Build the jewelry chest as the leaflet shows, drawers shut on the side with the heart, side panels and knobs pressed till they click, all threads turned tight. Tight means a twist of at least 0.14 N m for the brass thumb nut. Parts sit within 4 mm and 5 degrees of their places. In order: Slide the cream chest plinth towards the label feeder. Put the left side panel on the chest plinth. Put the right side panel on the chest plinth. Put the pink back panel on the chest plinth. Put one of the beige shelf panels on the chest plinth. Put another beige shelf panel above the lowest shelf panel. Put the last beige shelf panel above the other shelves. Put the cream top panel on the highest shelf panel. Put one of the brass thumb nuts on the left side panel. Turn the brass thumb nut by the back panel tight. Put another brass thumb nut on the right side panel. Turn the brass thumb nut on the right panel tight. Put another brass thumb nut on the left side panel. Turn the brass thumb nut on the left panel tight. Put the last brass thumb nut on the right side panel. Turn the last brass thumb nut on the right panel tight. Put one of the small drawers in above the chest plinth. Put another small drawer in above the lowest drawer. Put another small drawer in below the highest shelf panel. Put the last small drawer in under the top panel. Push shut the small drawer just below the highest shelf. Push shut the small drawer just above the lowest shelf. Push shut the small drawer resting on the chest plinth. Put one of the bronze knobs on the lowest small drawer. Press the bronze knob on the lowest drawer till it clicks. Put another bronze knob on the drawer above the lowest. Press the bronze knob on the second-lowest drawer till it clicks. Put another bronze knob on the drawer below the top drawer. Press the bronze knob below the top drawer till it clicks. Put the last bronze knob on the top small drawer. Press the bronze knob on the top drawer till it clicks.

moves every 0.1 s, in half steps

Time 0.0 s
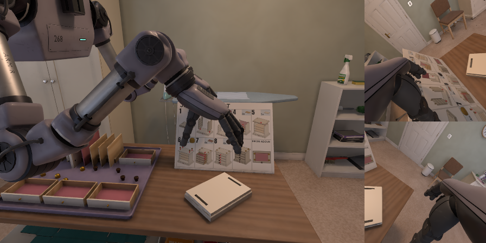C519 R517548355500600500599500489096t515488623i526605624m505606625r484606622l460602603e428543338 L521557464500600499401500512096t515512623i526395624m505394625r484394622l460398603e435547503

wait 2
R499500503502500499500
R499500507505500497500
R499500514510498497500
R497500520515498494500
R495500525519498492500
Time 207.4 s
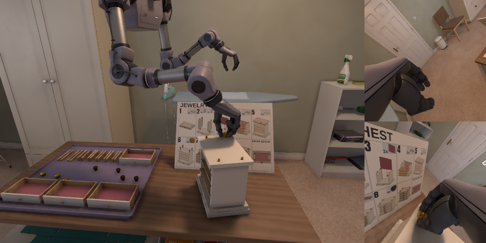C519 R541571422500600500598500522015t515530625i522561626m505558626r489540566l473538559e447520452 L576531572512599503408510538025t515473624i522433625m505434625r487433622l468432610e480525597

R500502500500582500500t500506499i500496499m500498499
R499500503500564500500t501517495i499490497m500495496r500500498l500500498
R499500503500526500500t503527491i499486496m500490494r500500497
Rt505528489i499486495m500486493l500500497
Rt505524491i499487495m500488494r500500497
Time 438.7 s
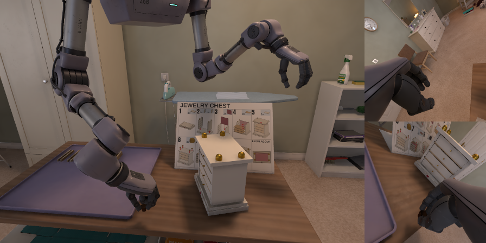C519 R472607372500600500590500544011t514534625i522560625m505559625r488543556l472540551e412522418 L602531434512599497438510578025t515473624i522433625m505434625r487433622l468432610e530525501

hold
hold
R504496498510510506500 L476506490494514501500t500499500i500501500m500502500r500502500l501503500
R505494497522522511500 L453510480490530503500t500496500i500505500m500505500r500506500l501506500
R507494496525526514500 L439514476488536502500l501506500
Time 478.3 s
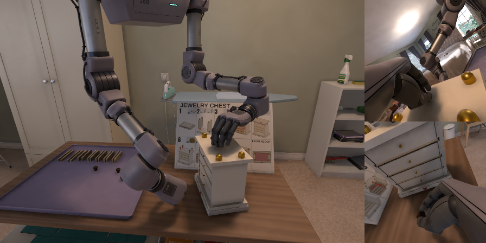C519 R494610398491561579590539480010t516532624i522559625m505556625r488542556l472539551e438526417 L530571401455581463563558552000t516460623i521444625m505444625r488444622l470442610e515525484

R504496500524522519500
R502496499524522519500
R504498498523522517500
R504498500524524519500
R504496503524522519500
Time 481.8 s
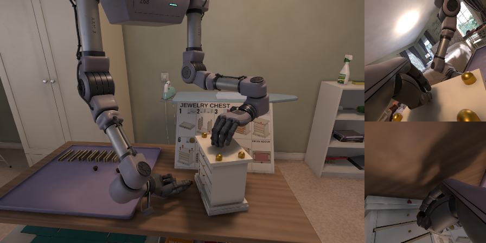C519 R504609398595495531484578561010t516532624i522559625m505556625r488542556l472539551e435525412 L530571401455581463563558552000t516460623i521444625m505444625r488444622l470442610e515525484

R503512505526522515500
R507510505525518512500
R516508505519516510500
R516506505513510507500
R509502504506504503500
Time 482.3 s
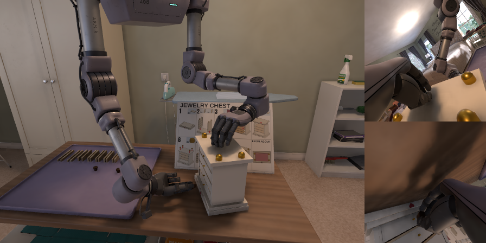C519 R507612399599500517487564575010t516532624i522559625m505556625r488542556l472539551e437525411 L530571401455581463563558552000t516459623i521444625m505444625r488444622l470442610e515525484

hold
hold
R501500502
R514502506
R525504509t499508497i500495498r500501500l500501499
R527502508
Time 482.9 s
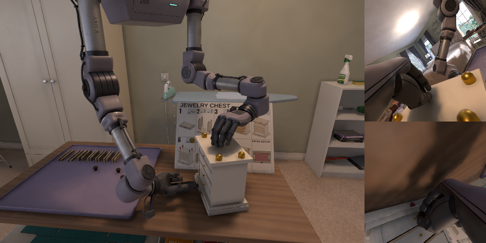C519 R510612399599500517487564576010t515532624i521559625m505556625r488542556l472540551e440525411 L530571401455581463563558552000t516460623i521444625m505444625r488444622l470442610e515525484

R516502505
R511500503 Lt492535503
R510500502
R510500502t502509498
R507500501
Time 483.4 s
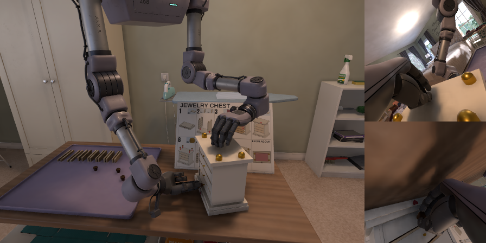C519 R513612400599500517487564576010t514532624i521558625m505556625r488543556l472540550e442525411 L530571401455581463563558552001t515460623i521444625m505444625r488444622l470442610e515525484

R504500503
hold
hold
hold
R504502500t501514496i500493498m500493497l500500501 Lt493534502
R508502502t502518494i499491497m500491496
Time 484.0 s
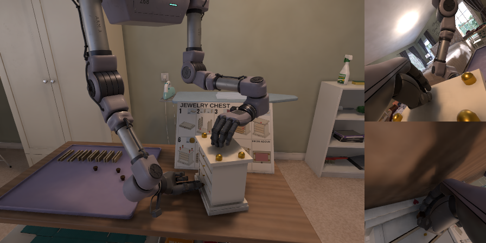C519 R514612400599500517487564576010t515532624i521558625m505555625r488543556l472540550e443525410 L530571401455581463563558552001t515460623i521444625m505444625r488444622l470442610e515525484

Rt502518494 Lt493534503
Rt502520494i499491497m500491496
Rt502522492i499490496m500490495 Lt493533504
hold
Rt502517494i499492497m500492496
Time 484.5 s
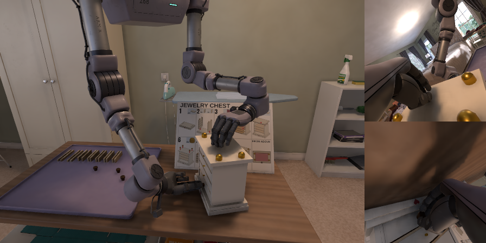C519 R514612400599500517487564575009t515533624i521558625m505555625r488543556l472540551e444525410 L530571401455581463563558552001t515460623i521444625m505444625r488444622l470442610e515525484

Rt501506499i500497499m500497499
Rt500499500i500501500m500501500 Lt493533503
hold
Rt500500499i500502500m500501500
Rt500500499m500501500
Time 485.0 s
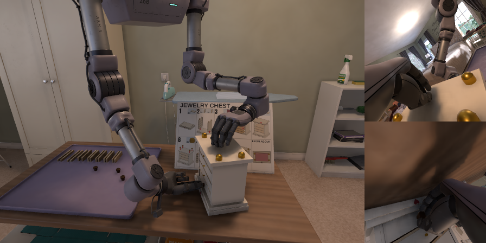C519 R515612400599500517487564576013t515530624i521559625m505556625r488543556l472540551e444525410 L530571401455581463563558552001t516460623i521444625m505444625r488444622l470442610e515525484

Rt500498500i500504501m500503500
Rt501494500i501509501m500510500r500499503l500499502
Rt501493501i501512501m500512500r500499505l500499504
Rt500497500i501512501m500508500r500499505l500499504
Rt500501500i501510501r500499505l500499504
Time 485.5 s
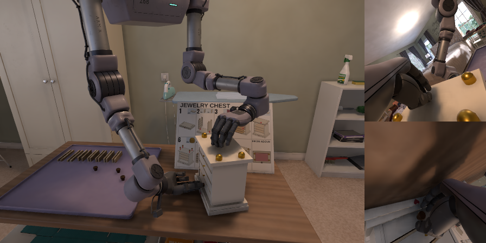C519 R514612400599500517487564575029t515524624i522568625m505568625r488542561l473539555e444525410 L530571401455581463563558552001t516460623i521444625m505444625r488444622l470442610e515525484

Rr500499505l500499504
Rr500499504l500499503
R501500502l500499502
R496500500
R484500500
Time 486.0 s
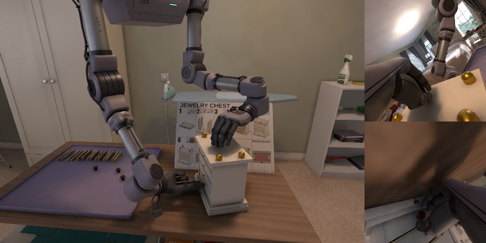C519 R514612400599500517487564575029t515526624i523572625m505568625r489540566l473538559e443525410 L530571401455581463563558552001t516460623i521444625m505444625r488444622l470442610e515525484

R474500498i500502501
R480500497i500497500
R493500499i500495500
Ri500495499 Lt493533503
hold
R500500500t500501500i500497500m500498500
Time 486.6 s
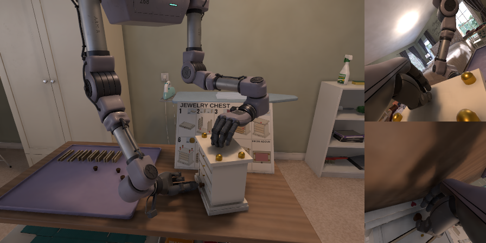C519 R511612400599500517487564576027t515526624i522568625m505568625r489540566l473538559e440525411 L530571401455581463563558552000t515460623i521444625m505444625r488444622l470442610e515525484

Rt500504500i500496500m500495500 Lt493532504
Ri500496500m500495500
Rt500504500i500495500m500495500
Rt500504500i500495500m500495500
Ri500495500m500495500
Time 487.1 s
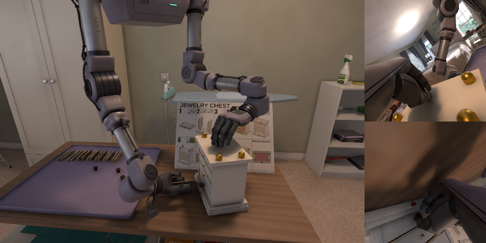C519 R511612400599500517487564576017t515530624i522562625m505562626r489540566l473538559e440525411 L530571402455581463563558552000t516459624i521444625m505444625r488444622l470442610e515525484

Rt500504500i500495500m500495500
Rt500504500
Rt500504500 Lt493533502
Rt500501499i500498499m500498499
Rt500507498i500495499m500496498r500500499l500500499
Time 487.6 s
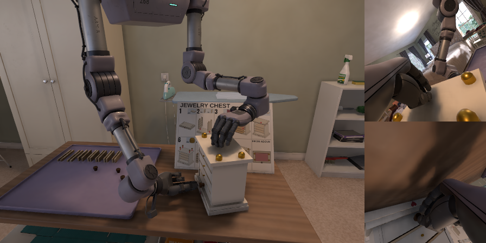C519 R511612400599500517487564576005t516536624i521556625m505556625r489540566l473538559e440525411 L530571401455581463563558552000t515459623i521444625m505444625r488444622l470442610e515525484

R504492500t499502500i500500501m500501500r500500501l500500501 Lt494532503
R509486500t500504499i500499499m500499499r500499500l500500499 Lt494532504
R512490501t501508497i500496498m500496498r500500497l500500498
R513496502t500498501i500502500m500501501r500500501l500500501
R515498503i500503501r500500501l500500501
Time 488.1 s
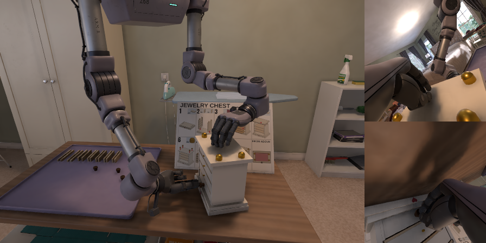C519 R513610399599500517487564576000t515542622i521554624m505552624r489540564l473538558e440525413 L530571401455581463563558552001t516460623i521444625m505444625r488444622l470442610e515525484

R515498503
R522494502
R527492504i500504502
R527494504i500506503
R526494502
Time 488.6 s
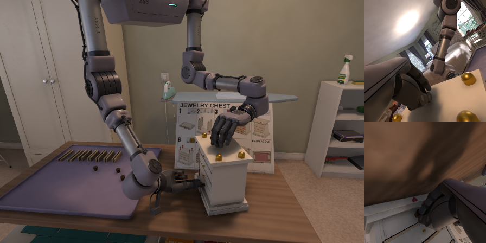C519 R513610400598502517486564575001t515537624i521552624m505556625r489540566l473538559e441525413 L530571401455581463563558552001t515460623i521444625m505444625r488444622l470442610e515525484

Ri501508503 Lt495530504
Ri501509503
R526494502t500499500i501511503m500502500 L502514504t496534503i500496500m500496500r500495500l499496500
R514496501t500495500i501516503m500505500 L502496504t496536503m500495500
R503500501t500492500i502520502m500508500 L505474504504498498500
R496502502t500490500i502522502m500510500 L512456509505486497500t497532501
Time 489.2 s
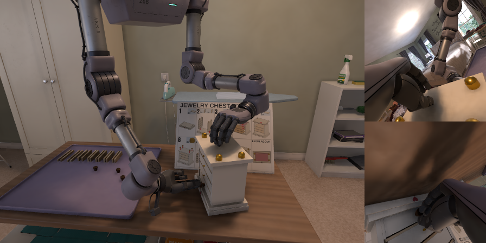C519 R513610399599501517487564575011t515533624i521559625m505560625r489540566l473538559e440525413 L530568401456582463563557552021t513476626i522440625m505440625r488440622l469439610e514525484

R488502502t500491500i502525500m500509500 L518446513510474497500t498521499
R466500496499500503500i501505499 L526446515512468498500t501492500
R449500489497500506500i500495499 L539448518512466498500t503476499
R443498487493496517500i499491500 L546456523512464498500t503475498
R449494484490494528500 L552460524512464498500t502483498
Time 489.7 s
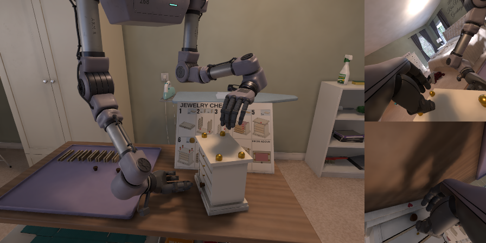C519 R504610398598507518482565574031t515524624i523572625m505569625r489540566l473538559e432526416 L539555406469587462546549574020t514475625i522440625m505439625r488439622l469438610e508525494

R454492477487494534500i500497500 L554464525512466498500t501492499
R455492476486494537500i500499500 L557468526512466496500
R456492474486494537500 L555472527512464496500
R455492472486494537500 L557472526512464496500
R457490471488494536500 L559472525514464497500
